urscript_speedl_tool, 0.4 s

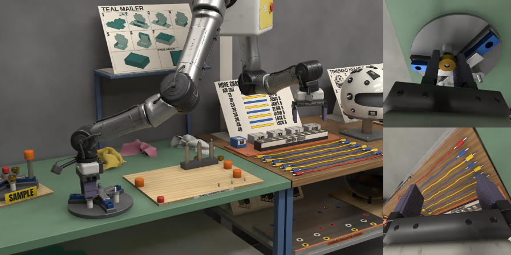R 422 451 1874, 5 100 3, -100 5 5, 94. L -336 602 1561, 0 100 0, -43 0 90, 27. Base. Camera 672, 0 25 97, 100 2 0

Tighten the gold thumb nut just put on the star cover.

speedl(in_tool([0.000, 0.000, 0.000, 0.00, 0.00, 0.00]), a=5) # right
rq_move(0) # right
speedl(in_tool([0.000, -0.002, 0.001, 0.00, 0.01, 2.05]), a=5) # left
rq_move(209) # left
set_base([0.000, 0.000, 0.000])
